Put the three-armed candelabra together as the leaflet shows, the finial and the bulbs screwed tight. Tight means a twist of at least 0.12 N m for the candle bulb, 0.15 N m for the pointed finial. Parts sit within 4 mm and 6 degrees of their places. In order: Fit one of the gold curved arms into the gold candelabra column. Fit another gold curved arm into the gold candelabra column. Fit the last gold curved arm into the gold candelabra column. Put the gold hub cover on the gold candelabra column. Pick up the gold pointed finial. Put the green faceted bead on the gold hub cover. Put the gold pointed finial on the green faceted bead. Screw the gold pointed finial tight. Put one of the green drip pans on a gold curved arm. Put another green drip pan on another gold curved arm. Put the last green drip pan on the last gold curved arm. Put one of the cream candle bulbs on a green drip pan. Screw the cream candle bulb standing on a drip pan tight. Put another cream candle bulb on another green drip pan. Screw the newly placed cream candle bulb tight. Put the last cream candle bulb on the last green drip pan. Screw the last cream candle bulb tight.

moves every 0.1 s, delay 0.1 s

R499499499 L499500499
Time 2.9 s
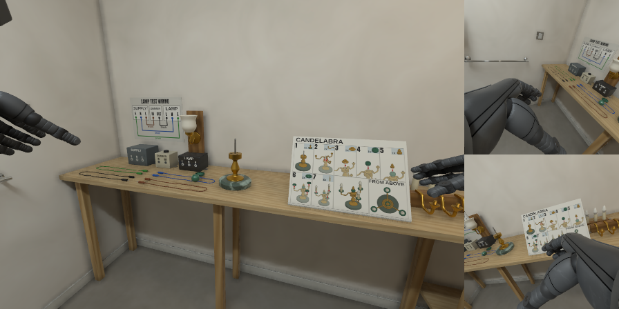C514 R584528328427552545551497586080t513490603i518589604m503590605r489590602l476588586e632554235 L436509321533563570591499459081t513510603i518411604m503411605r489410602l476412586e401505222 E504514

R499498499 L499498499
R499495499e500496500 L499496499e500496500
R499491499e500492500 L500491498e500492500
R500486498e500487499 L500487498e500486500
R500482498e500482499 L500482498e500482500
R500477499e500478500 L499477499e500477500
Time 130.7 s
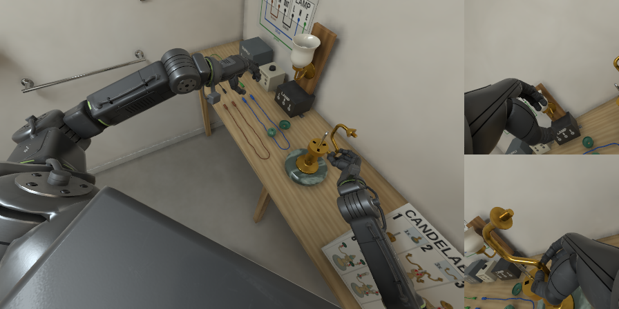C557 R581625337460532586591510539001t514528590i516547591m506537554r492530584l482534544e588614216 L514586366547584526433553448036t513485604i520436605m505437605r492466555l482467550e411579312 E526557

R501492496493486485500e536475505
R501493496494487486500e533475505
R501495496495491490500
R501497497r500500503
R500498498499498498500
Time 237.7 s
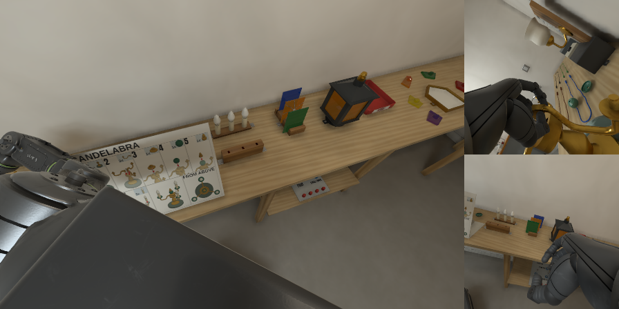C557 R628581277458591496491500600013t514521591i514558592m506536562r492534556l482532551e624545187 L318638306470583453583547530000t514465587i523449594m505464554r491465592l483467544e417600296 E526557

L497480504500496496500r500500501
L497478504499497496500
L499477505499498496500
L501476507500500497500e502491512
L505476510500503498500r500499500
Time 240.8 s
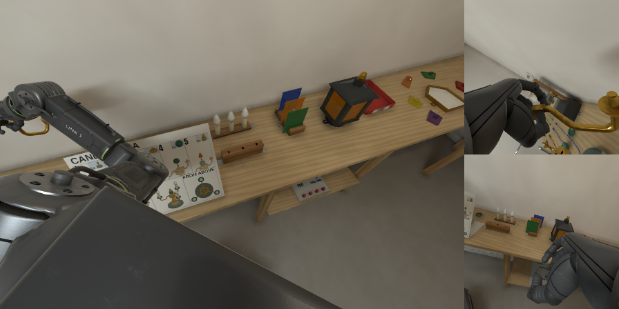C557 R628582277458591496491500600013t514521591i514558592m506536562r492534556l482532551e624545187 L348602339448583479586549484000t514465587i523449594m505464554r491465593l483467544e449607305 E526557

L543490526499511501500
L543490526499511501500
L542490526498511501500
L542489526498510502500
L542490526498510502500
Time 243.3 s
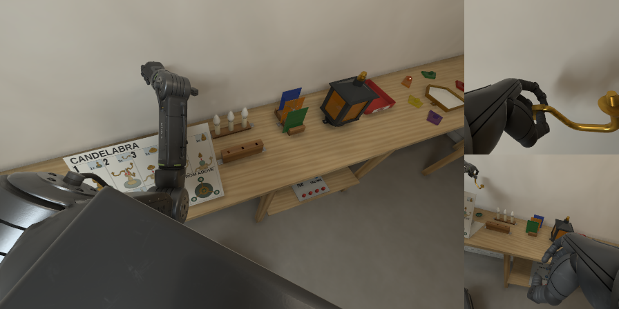C557 R628582277458591496491500600013t514521591i514558592m506536562r492534556l482532551e624545186 L440603389448578534524552418000t514465587i523449594m505464554r491465593l483467544e461617290 E526557

L515506505500508499500
hold
L500500500
hold
L499499499500500499500
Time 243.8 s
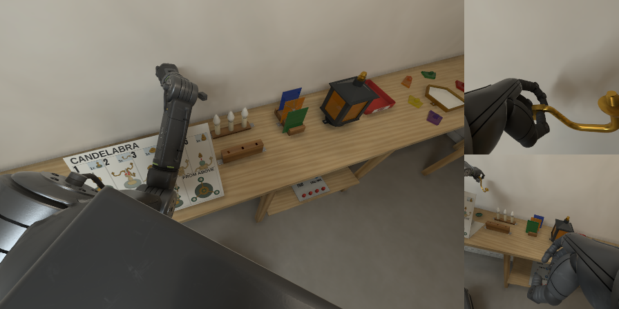C557 R628582277458591496491500600013t514521591i514558592m506536562r492534556l482532551e624545186 L448606392453579540515552416000t514465587i523449594m505464554r491465593l483467544e454617290 E526557

L507501501500503499500e496499502
L521505504500509499500e491499502
L534509505500515499500e488498502
L542511505499518499500e491499501
L545511503499519499500
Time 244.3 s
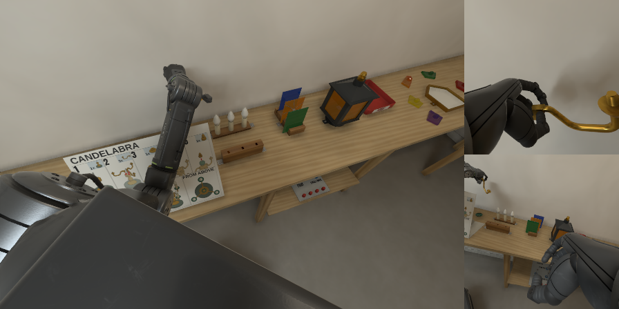C557 R628582277458591496491500600013t514521591i514558592m506536562r492534556l482532551e624545186 L455607394458579544506552415000t514465587i523449594m505464554r491465593l483467544e452617290 E526557

L546511500500519499500
L546510497500519499500
L546510495500519499500
L546510493500519499500
L545510491499519498500
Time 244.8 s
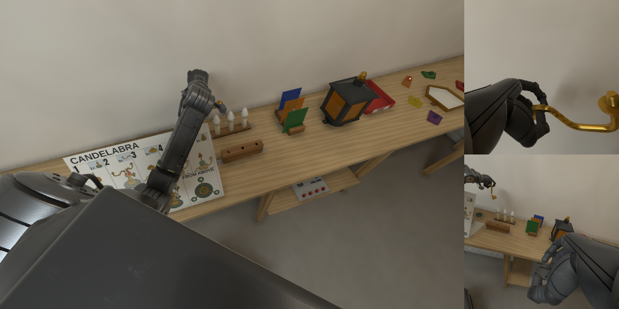C557 R628582277458591496491500600013t514521591i514558592m506536562r492534556l482532551e624545186 L473612394469579553487551415000t514465587i523449594m505464554r491465593l483467544e451617289 E526557

L545510489499518498500
L544510488499518498500
L542512488499517499500
L540514487499516499500
L538516486499515499500
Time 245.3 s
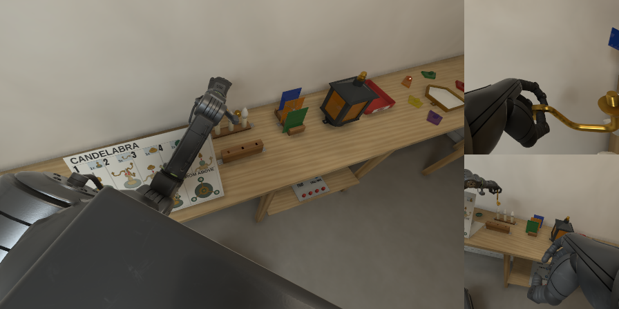C557 R628582277458591496491500600013t514521591i514558592m506536562r492534556l482532551e624545186 L493617391485580558465550421000t514465587i523449594m505464554r491465593l483467544e451617288 E526557

L535518485498514499500
L532520484498513499500
L529521483498511499500
L526522483498510499500
L524523483497509499500
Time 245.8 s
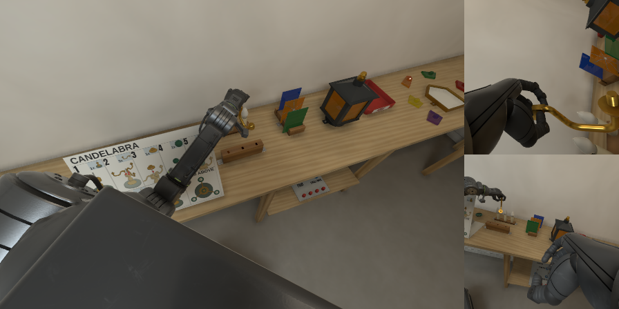C557 R628582277458591496491500600013t514521591i514558592m506536562r492534556l482532551e624545186 L507624385495581558452549427000t514465587i523449594m505464554r491465593l483467544e452618286 E526557

L522524483497508499500
L520524483497508499500
L519524483497507500500
L519524483497507500500e499500500
L519524484497507500500e496498504
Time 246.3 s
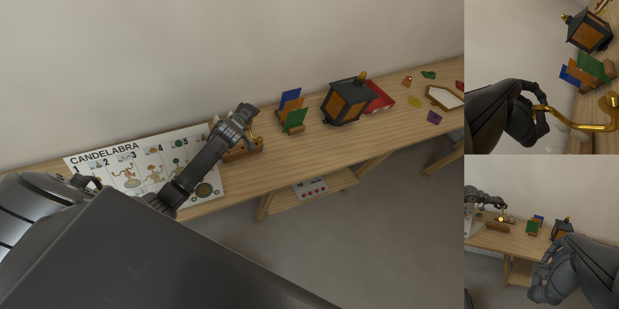C557 R628582277458591496491500600013t514521591i514558592m506536562r492534556l482532551e624545186 L517635378502584555444546431000t514465587i523449594m505464554r491465593l483467544e453619283 E526557

L520524483497507500500e495498506
L518525484497507500500
L518525484497507499500
L515525487497506499500
L511525490
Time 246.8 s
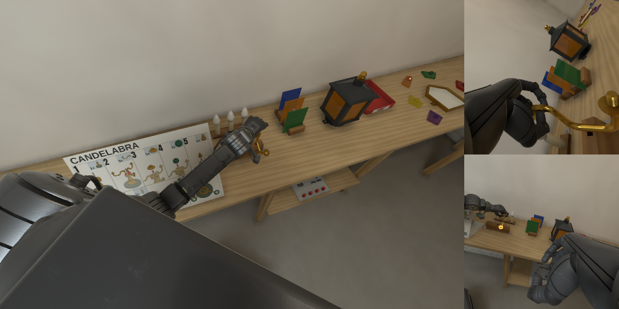C557 R628582277458591496491500600013t514521591i514558592m506536562r492534556l482532551e624545186 L526645372507586551438544435000t514465587i523448594m505464554r491465593l483467544e452619284 E526557

L507524493e503499502
L502523496499501500500e501499504
L499518498e500499504
Le501499502
hold
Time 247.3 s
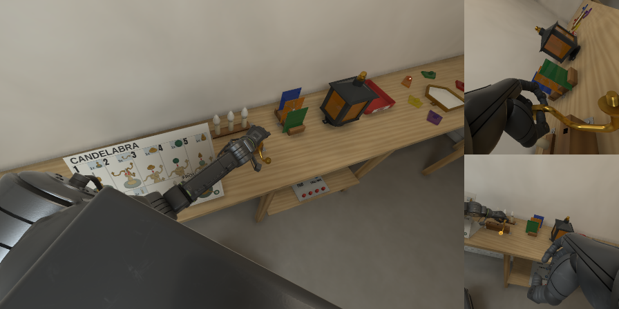C557 R628582277458591496491500600013t514521591i514558592m506536562r492534556l482532551e624545186 L528655370508587549436543436000t514465587i523449594m505464554r491466593l483467544e453619284 E526557

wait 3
L499499500
L499500500
L499501500499501499500
L499502500497501498500
L498503500496501497500
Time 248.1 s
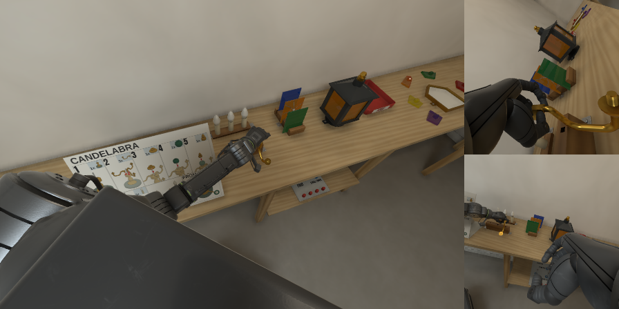C557 R628582277458591496491500600013t514521591i514558592m506536562r492534556l482532551e624545186 L528656370509587549436543436000t514465587i523449594m505464554r491466593l483467544e453619284 E526557

L498504499495501496500
L498506499494502495500
L498506499493503495500
L498507500492503494500
L498507500492503494500
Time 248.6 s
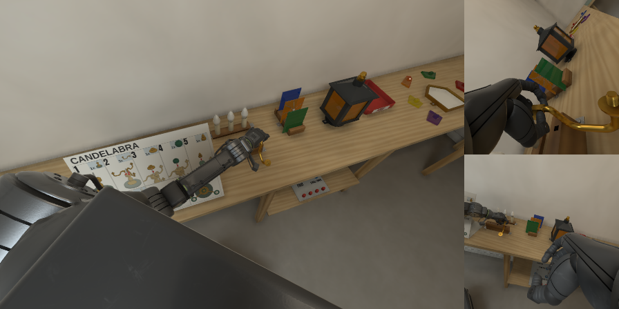C557 R628582277458591496491500600013t514521591i514558592m506536562r492534556l482532551e624545187 L528658370515589542437541435000t514465587i523449594m505464554r491466593l483467544e451618287 E526557

L498508500492502494500
L498507500492502494500
L498507500492502494500
L498507500493502495500
L498508500494502495500
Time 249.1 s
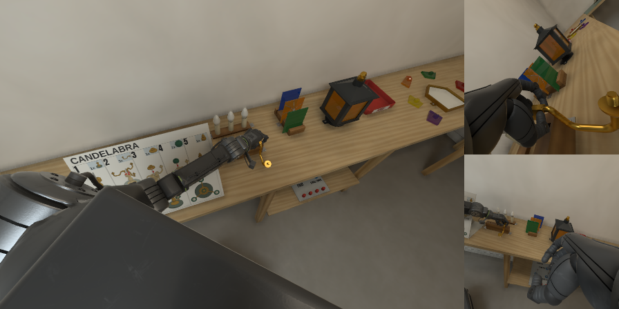C557 R628582277458591496491500600013t514521591i514558592m506536562r492534556l482532551e624545186 L528661370523592533438540433000t513465587i523449594m505464554r491466593l483467544e448615292 E526557

L498507500495501496500
L498506500496501497500
L498504500497500498500
hold
L499500499499500499500
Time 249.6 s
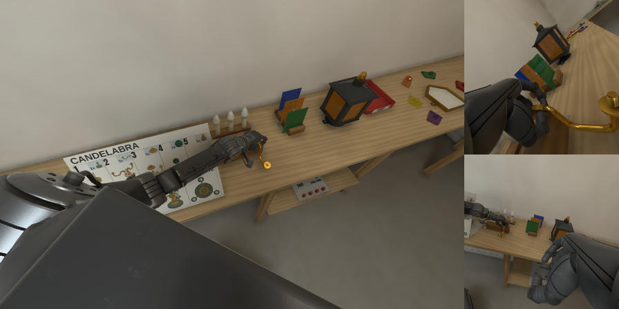C557 R628582277458591496491500600013t514521591i514558592m506536562r492534556l482532551e624545186 L528665370528592526439538431000t513465587i523449594m505464554r491466593l483467544e447614295 E526557

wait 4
L498499500
hold
hold
hold
L498501499502500500500
L499503498503500500500
L499504498504500500500
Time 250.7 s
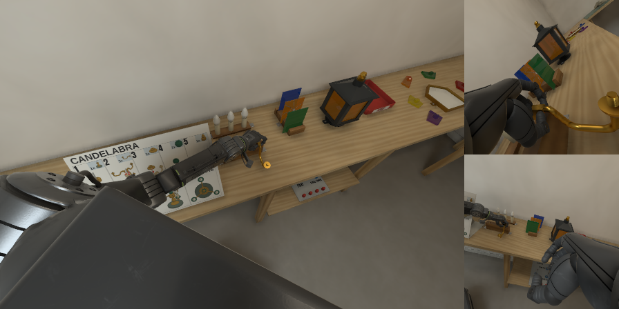C557 R628582277458591496491500600013t514521591i514558592m506536562r492534556l482532551e624545186 L528665370529592526439538431000t513465587i523449594m505464554r491466593l483467544e446614295 E526557

L499503498503500500500
L499503499
L499502499501500500500
L499501499
hold
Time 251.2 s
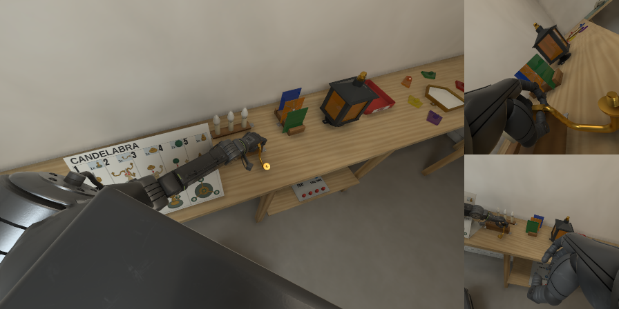C557 R628582277458591496491500600013t514521591i514558592m506536562r492534556l482532551e624545186 L528667370528591529438541432000t513465587i523449594m505464554r491466593l483467544e448615294 E526557

Lr500499500
Lr500499499
Lr500498499
hold
L499499499501500500500
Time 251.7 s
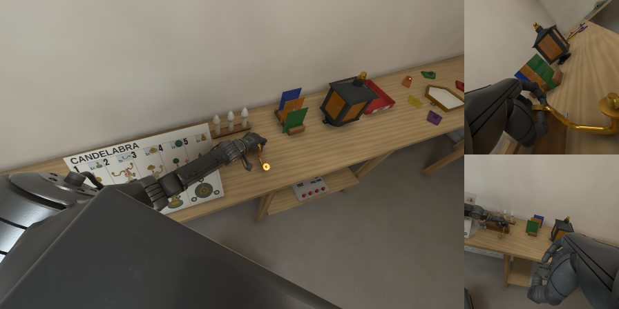C557 R628582277458591496491500600013t514521591i514558592m506536562r492534556l482532551e624545186 L528667369528591530438541433000t513465587i523449594m505464554r491464592l483467544e448615293 E526557

L499500498502500501500r500500501
L500500498503499501500
L500501498503499501500
hold
L499500498502500500500r500501500
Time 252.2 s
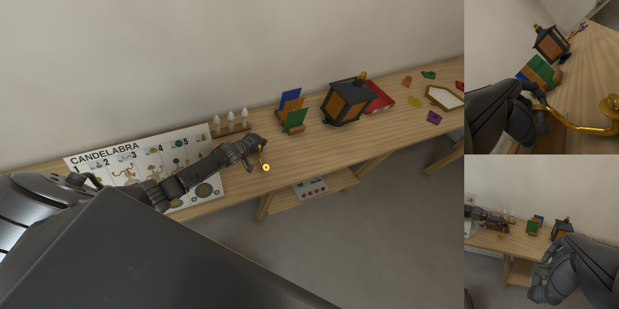C557 R628582277458591496491500600013t514521591i514558592m506536562r492534556l482532551e624545187 L528667369527591533438542433000t513465587i523449594m505463554r491464593l483467544e449616291 E526557

Lr500501501
hold
L499500500500500500500
hold
hold
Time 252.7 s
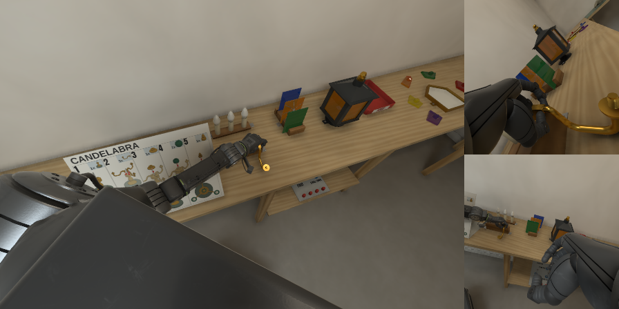C557 R628582277458591496491500600013t514521591i514558592m506536562r492534556l482532551e624545187 L528667369527590534438543434000t513465587i523449594m505464554r491465593l483467544e449616290 E526557

Lr501505495
Lr501507494
hold
Lr500504497
hold
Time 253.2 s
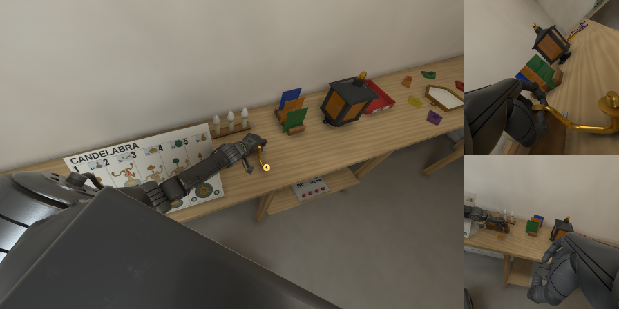C557 R628582277458591496491500600013t514521591i514558592m506536562r492534556l482532551e624545186 L528667369527590534438543434000t513465587i523449594m505464554r492472587l483467544e450616290 E526557

hold
hold
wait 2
Lr501504495
Lr501506493
Lr501506492
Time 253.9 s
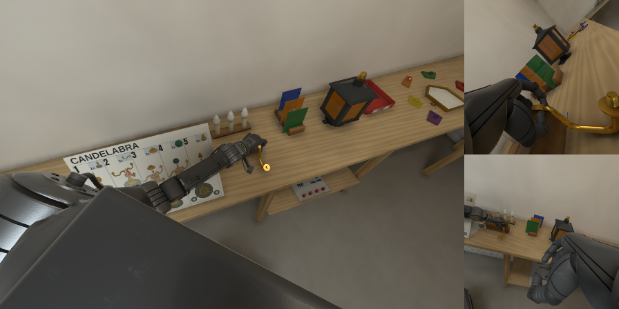C557 R628582277458591496491500600013t514521591i514558592m506536562r492534556l482532551e624545186 L528667369527590534438543434000t513465587i523449594m505464554r492474585l483467544e450616290 E526557

Lr501505493
Lr501503494
Lr500501495
hold
hold
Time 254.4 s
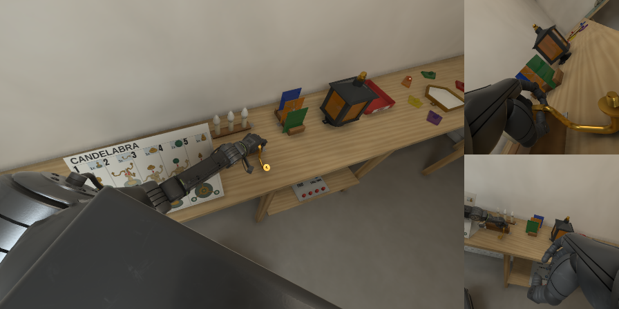C557 R628582277458591496491500600013t514521591i514558592m506536562r492534556l482532551e624545186 L528667369527590534438543434000t513465587i523449594m505464554r493481573l483467544e450616290 E526557

hold
Lr500499497
Lr500500497
Lr500500496
Lr500500496
hold
Lr500499497
Lr500499497
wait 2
L499499499498500499500
L499498499496501497500
L498498500494501496500
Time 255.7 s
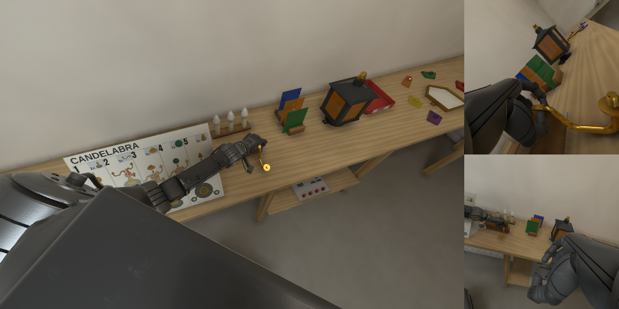C557 R628582277458591496491500600013t514521591i514558592m506536562r492534556l482532551e624545186 L528667369527590533438543434000t513465587i523449594m505464554r493479564l483467544e450616290 E526557

L498498500492501496500
L498498501492500496500
L499498500491500496500
L498498500491500496500
L498498500491500496500
